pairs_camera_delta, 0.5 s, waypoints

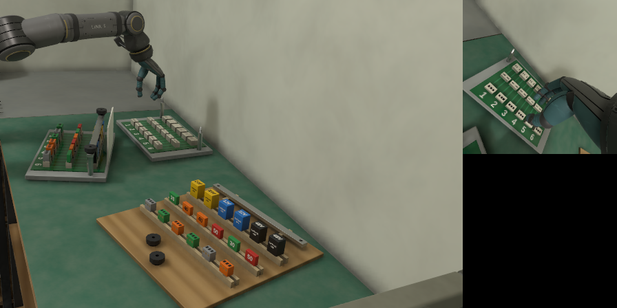R -244 -173 1464, -29 92 28, 82 8 56, 29, tips 13 18 104, 20 60 105, 5 60 105. Base. Camera 590, 11 -91 -39

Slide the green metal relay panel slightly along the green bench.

position x=-20 y=+95 z=+60 rotation rx=+0.0 ry=-0.5 rz=-0.2 thumb thumb_x=+0 thumb_y=+1 thumb_z=+0 index index_x=+0 index_y=+0 index_z=+0 middle middle_x=+0 middle_y=+0 middle_z=+0 | base forward=+0 left=+0 turn_left=+0.0
